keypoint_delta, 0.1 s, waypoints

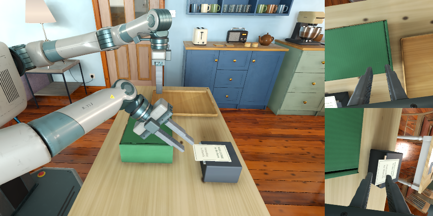R 79 387 440, 75 67 -3, 66 -75 -3, 32. L -9 299 682, 0 100 0, 3 0 100, 30. Base. Camera 497, 0 50 87, 100 -1 0

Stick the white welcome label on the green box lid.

R510511500 L500500499499499502500499502 B500500500
